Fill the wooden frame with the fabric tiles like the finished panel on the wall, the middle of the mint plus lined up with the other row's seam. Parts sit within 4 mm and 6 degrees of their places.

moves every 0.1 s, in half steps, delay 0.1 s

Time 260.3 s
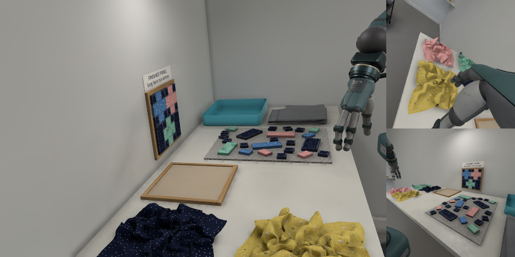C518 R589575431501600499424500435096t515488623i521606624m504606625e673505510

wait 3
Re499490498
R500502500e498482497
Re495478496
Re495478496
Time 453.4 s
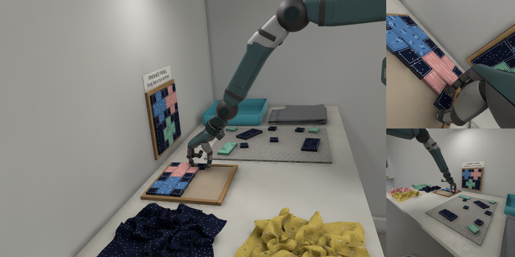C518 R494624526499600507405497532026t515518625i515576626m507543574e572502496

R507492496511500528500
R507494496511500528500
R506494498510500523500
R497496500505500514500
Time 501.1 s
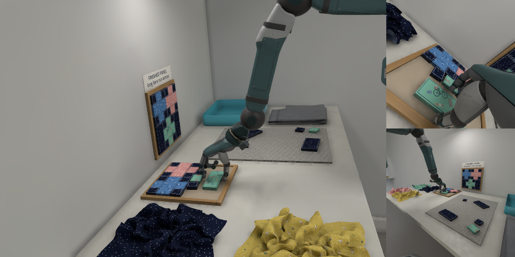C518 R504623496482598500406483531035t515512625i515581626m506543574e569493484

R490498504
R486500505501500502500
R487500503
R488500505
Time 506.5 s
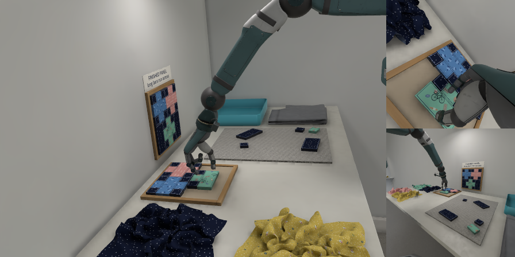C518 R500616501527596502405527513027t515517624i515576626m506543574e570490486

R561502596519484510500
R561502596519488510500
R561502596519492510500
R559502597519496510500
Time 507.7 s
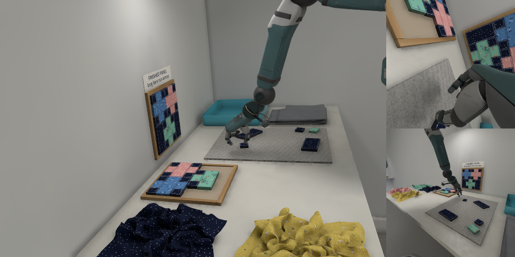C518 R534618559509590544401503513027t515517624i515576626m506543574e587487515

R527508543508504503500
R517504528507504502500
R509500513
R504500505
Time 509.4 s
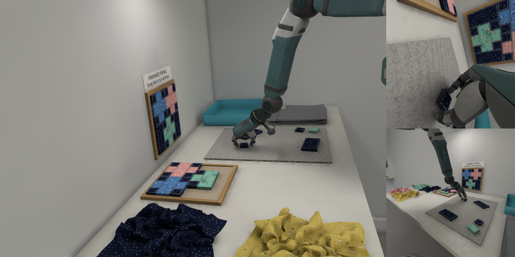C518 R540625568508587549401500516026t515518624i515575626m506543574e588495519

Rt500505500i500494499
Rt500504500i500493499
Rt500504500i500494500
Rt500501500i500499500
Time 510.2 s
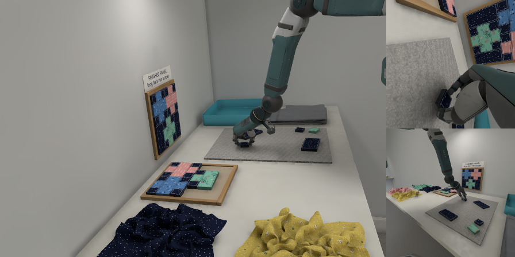C518 R540623567508587549401500516019t515522624i515570625m506543573e588493519

R491458478496500501500
R483464451489502502500
R475476426483502502500
R469486410479502503500
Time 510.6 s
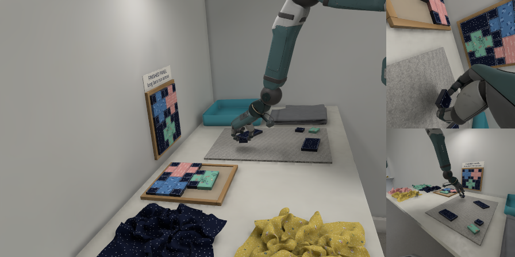C518 R537616558507590542401500517019t515522625i515569626m506543572e587485514

R464492404477504504500
R464496401477506504500
R464498399477506504500
R465498397477506504500
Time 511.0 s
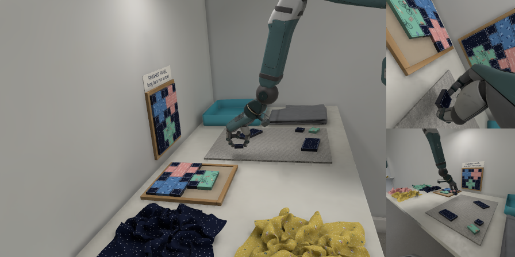C518 R530615538506596527402500520019t515522625i515569626m506543572e582481505

R464496399478508506500
R465496400478508506500
R465498400478508506500
R464498399478510506500
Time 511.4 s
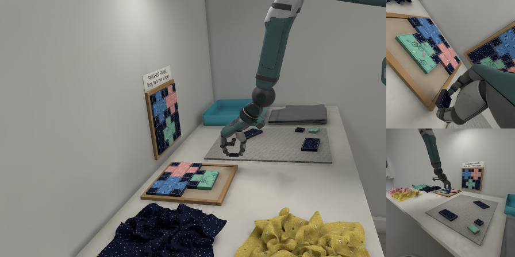C518 R522615517503599512403500526019t515522625i515569626m506543572e577479495

R464498399478510506500
R465498400478510506500
R465502403480510507500
R470510412481508506500
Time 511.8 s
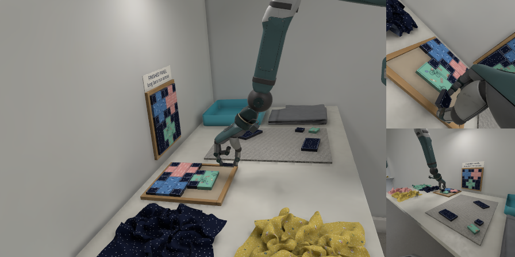C518 R515614496499600496405500532019t515522625i515569626m506543572e574479484

R476520428484506506500
R484530455490504504500
R493536477
R495532486498500501500
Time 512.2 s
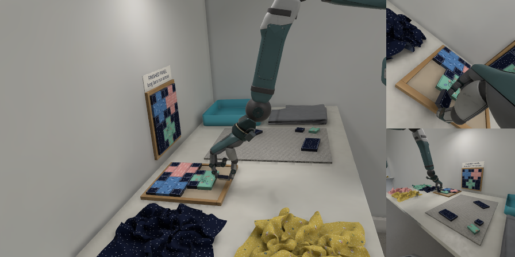C518 R512620486496599489406501535019t515522625i515569626m506543572e570485479

R495524486498500501500
R495516488498500501500
R498510491498500501500
R499504496
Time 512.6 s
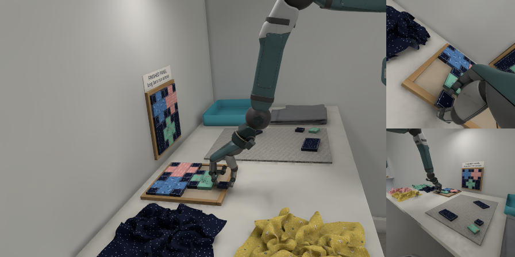C518 R511624483496599488406500535019t515522625i515569626m506543572e569489478

hold
hold
R500498500
R498496501502498499500
R498496504
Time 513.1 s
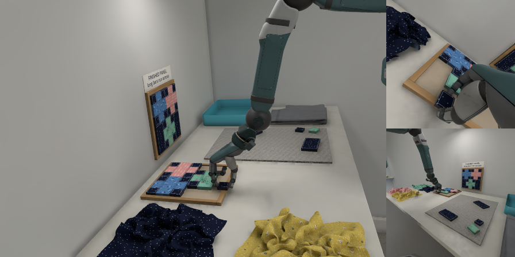C518 R511624483495599487406500535019t515522625i515569626m506543572e569488478

R498498504
R498502504
Ri500499500
R500502500t500501500
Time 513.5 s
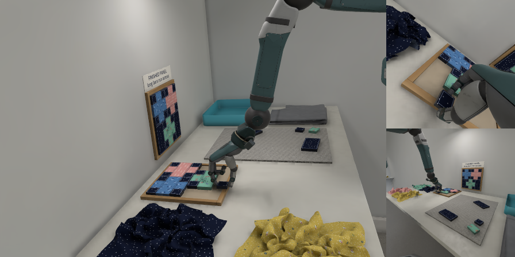C518 R510624484496599488406500535019t515522625i515569626m506543572e569489478

Rt500499500i500501500
Rt500496500i500503500
Rt500494500i500505500
Rt500496500i500506500m500500501
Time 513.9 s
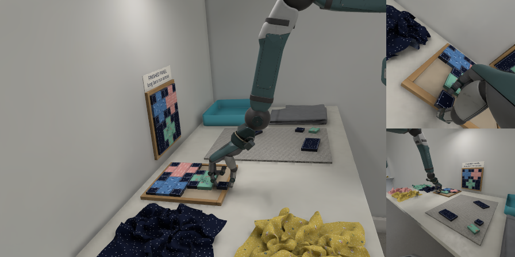C518 R510624484496599488406500535022t515520625i515571626m506543572e569489478

Rt500499500m500500502
Ri500502500
hold
hold
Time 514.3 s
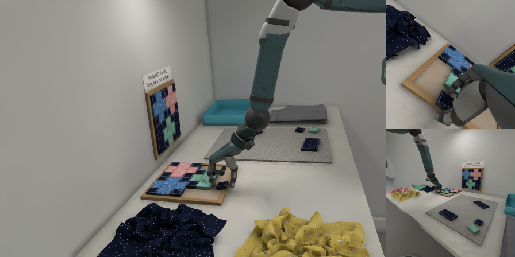C518 R510624484496599488406500535027t515518625i515576626m506543573e569489478

R500498500501498502500m500501501
R500496500502498509500i500499500
R503496500503500516500
R507494499504500523500
R507492499507500529500
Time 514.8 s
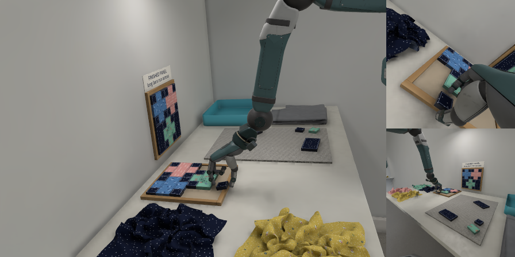C518 R510623484489599490406493534027t515518625i515575626m506544574e569489478

R507492496507500529500
R506494498506500524500
R497498500503500516500
R490500504
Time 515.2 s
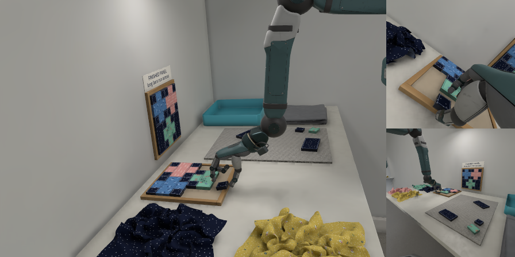C518 R511621484470595494409474533027t515518625i515575626m506544574e568493478

R486500505
R486500505
R487500503
R488500505
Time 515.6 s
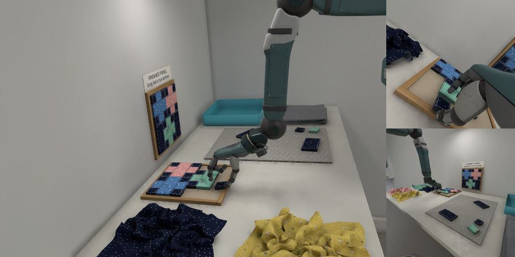C518 R508621485469595494410473533027t515518625i515575626m506544574e568493479

R490500504
R490500504
R496498501
R503498500
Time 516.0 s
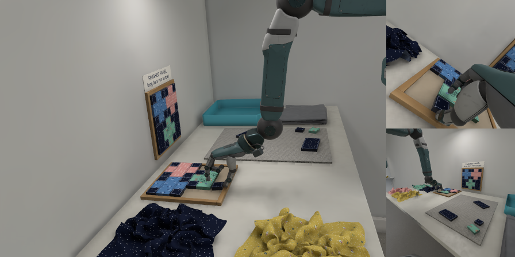C518 R506621485469595494410473533027t515518625i515575626m506544574e568494479

R504498499
hold
hold
R504492499
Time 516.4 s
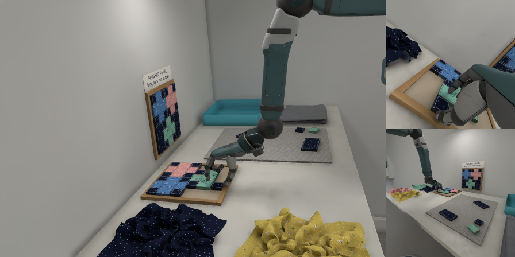C518 R506621485469595494410473533027t515518625i515575626m506544574e568493479

R510482499
R519474510502500499500
R530472525505502496500i500501500
R545470545508504493500
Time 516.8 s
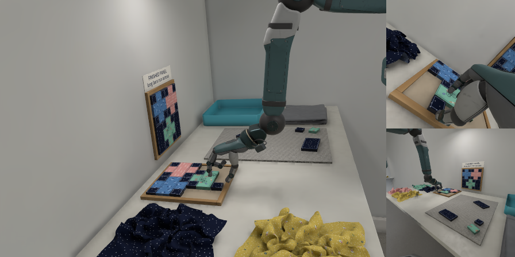C518 R510617487470595496410473533027t515518625i515575626m506544574e569488480

R563470562509506492500
R573470571511508491500
R577474576512508489500
R580478579511510488500
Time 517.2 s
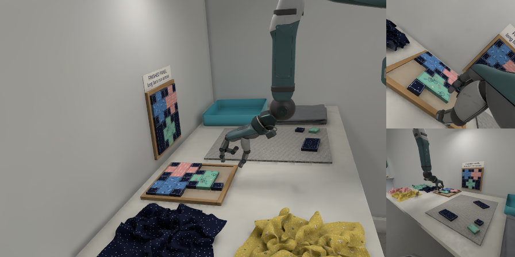C518 R524611501476597504410476536027t515518625i515576626m506544574e575479488

R584482580511510488500
R584486583512510487500
R584492583512510487500
R583498582511512488500
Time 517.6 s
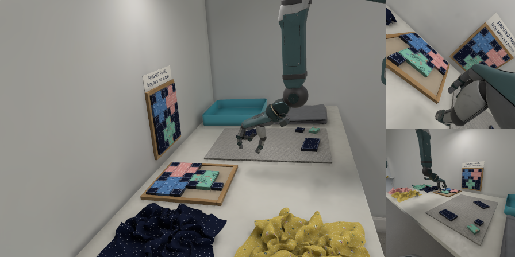C518 R542608518485598513411481541027t515518625i515576626m506544574e582473499

R584502583511512488500
R585506585512512487500
R584508583512512487500
R584510583512512487500
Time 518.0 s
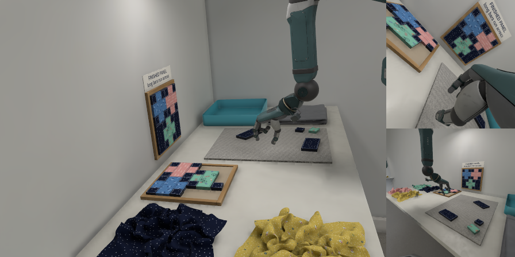C518 R559609534495597522413485547027t515518625i515576626m506544574e591473511

R584512583512512487500
R585514582511512485500
R585516582509512486500
R584516583509512486500
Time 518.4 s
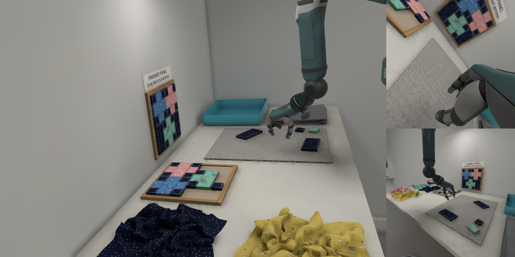C518 R576611551506596529416489553027t515518625i515576626m506544574e600475522

R584514583511510485500
R584514583511510485500
R585514582509510486500
R585516582509510486500
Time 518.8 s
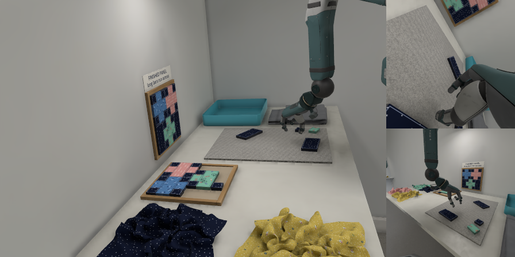C518 R593615568518592534419494558027t515518625i515576626m506544574e612478532

R584514580509508486500
R582514577509508486500
R579514572509506486500
R568512562508506488500
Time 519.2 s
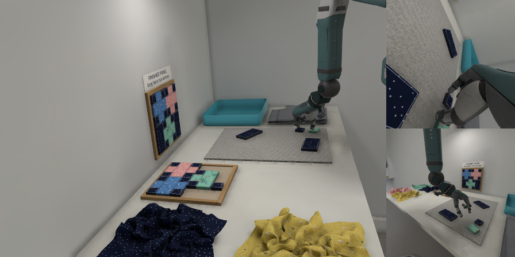C518 R610617584528588539422498563027t515518625i515576626m506544574e623483539

R556510552505504490500
R540506537503502492500
R527504524503502495500
R513502512
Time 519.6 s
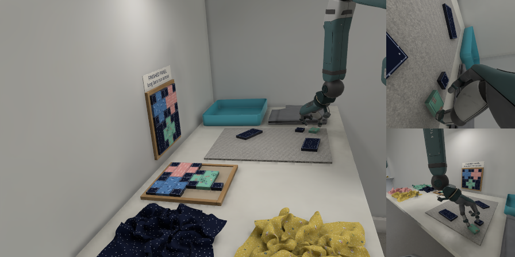C518 R619619593534585541423500564027t515518625i515576626m506544574e629485542

hold
hold
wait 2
R500502500498502501500
R502506499495506504500
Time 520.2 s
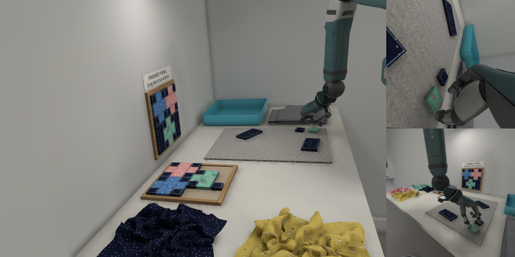C518 R620619593534585541424500564027t515518625i515576626m506544574e629486542

R500516497494506505500
R500524497494506505500
R500526500
R500520500498502501500
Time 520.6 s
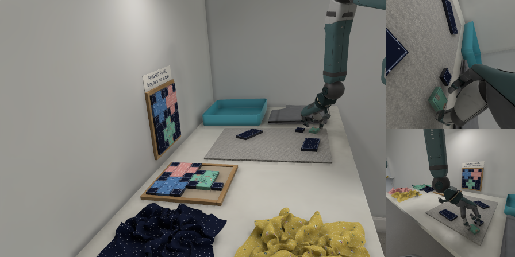C518 R620623593533587536426500568027t515518625i515576626m506544574e630489543

R500510500
hold
hold
Rt500506500i500493500
hold
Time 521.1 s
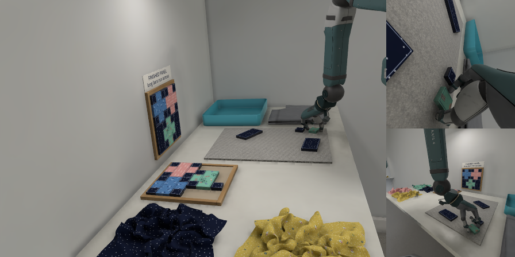C518 R620625593533587536427500568027t515518625i515576626m506544574e629490543

Rt500506500i500493500
Rt500505499i500492499
Rt500502499i500495499
Rm500500498
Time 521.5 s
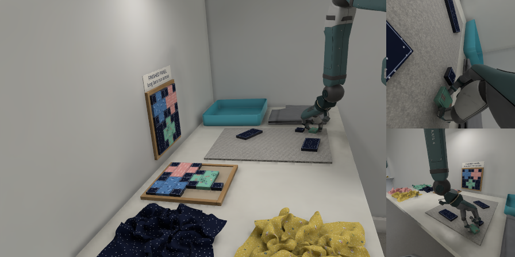C518 R620625593533587536427500568018t515523625i515569626m506544574e629490543

R499498498i500497499
R499490498
R499478498
R489464491498498501500
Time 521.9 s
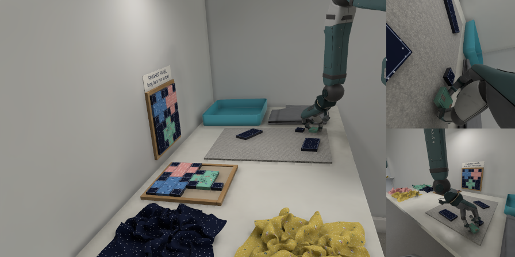C518 R620623593533587536427500568019t515522624i515568626m506544573e629488542

R475458477497498503500
R455466457494494505500
R436478439492492507500
R422488430491490508500
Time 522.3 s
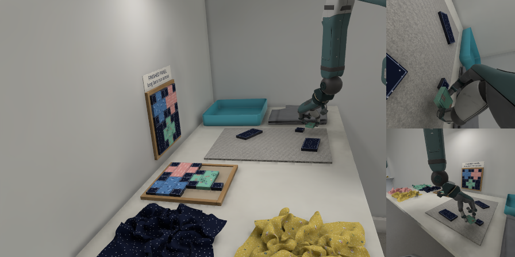C518 R611616584529590534424500565019t515522624i515568626m506544573e624480538

R417494427489490509500
R415498425488488508500
R415498425488488508500
R415498425489488509500
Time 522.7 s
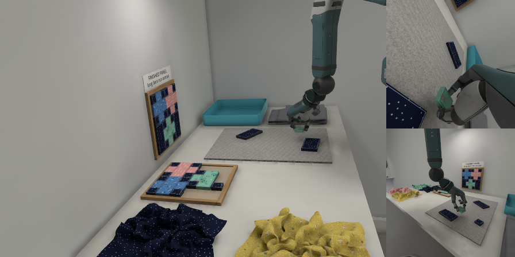C518 R594615569522593529419500559019t515522624i515568626m506544573e613477532

R416498422489488509500
R413498422488488508500
R414498424488488508500
R414498424488488508500
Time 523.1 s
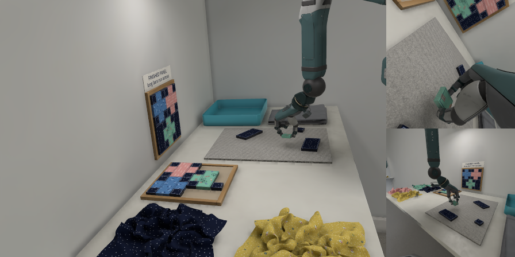C518 R577615554514596523414500552019t515522624i515568625m506544573e601475523

R416498422488488508500
R414496424487490506500
R414496424487490506500
R414498421487490506500
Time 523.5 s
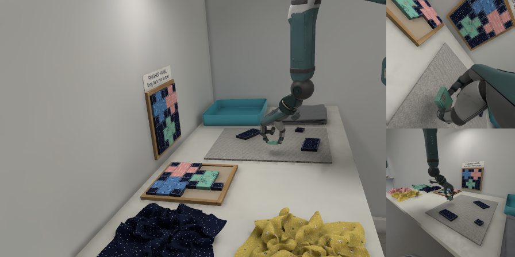C518 R560614538509598516411500545019t515522624i515568625m506544573e591474513

R414498421490490506500
R413498422490492506500
R416498422487494506500
R416498422487494506500
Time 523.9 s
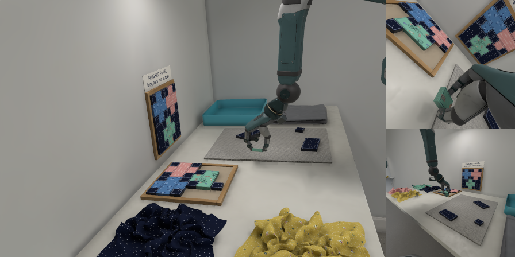C518 R542614523504600508408500540019t515522624i515568625m506544573e583475502

R414498421488494505500
R416498422488494505500
R418500425488496505500
R426508432488498505500
